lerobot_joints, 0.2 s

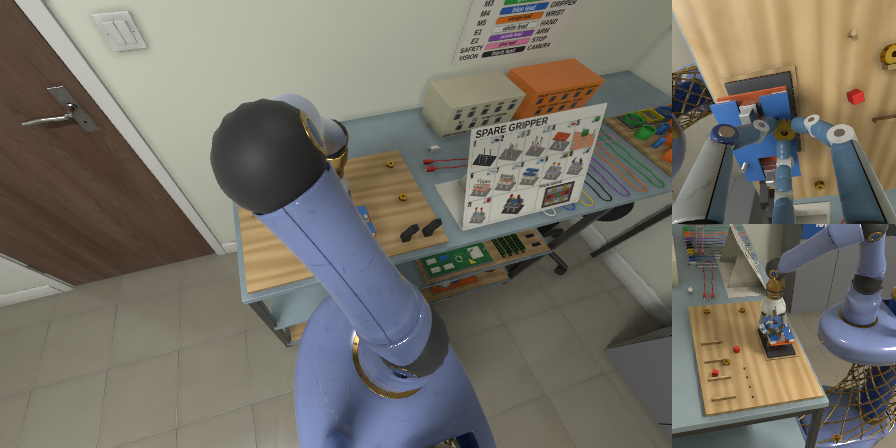R joints -56 32 -62 123 38 48 10, 431 28 110, 0 0 -100, 77 -64 0, 19, tips 0 -17 146, 15 9 146, -15 9 146. Torso joints 518. Base. Head -15 57. Camera 8 133 728, 52 -14 -84, -27 -96 0
{"j1.pos": -55.7, "j2.pos": 31.5, "j3.pos": -62.0, "j4.pos": 122.7, "j5.pos": 38.3, "j6.pos": 48.1, "j7.pos": 9.9, "grip.pos": 13, "thumb_x.pos": 0.0, "thumb_y.pos": -17.2, "thumb_z.pos": 145.9, "index_x.pos": 15.5, "index_y.pos": 8.9, "index_z.pos": 145.8, "middle_x.pos": -15.2, "middle_y.pos": 8.7, "middle_z.pos": 146.3, "t1.pos": 517.7, "forward.pos": 0.0, "left.pos": 0.0, "turn_left.pos": 0.0, "pan.pos": -15.4, "tilt.pos": 57.2}

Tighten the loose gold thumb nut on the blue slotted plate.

{"j1.pos": -59.5, "j2.pos": 36.2, "j3.pos": -68.1, "j4.pos": 122.7, "j5.pos": 44.3, "j6.pos": 51.6, "j7.pos": 31.8, "grip.pos": 3, "thumb_x.pos": 0.0, "thumb_y.pos": -4.7, "thumb_z.pos": 139.9, "index_x.pos": -1.0, "index_y.pos": 0.8, "index_z.pos": 136.8, "middle_x.pos": 1.4, "middle_y.pos": -2.0, "middle_z.pos": 136.3, "t1.pos": 518.2, "forward.pos": 0.0, "left.pos": 0.0, "turn_left.pos": 0.0, "pan.pos": -15.4, "tilt.pos": 57.2}
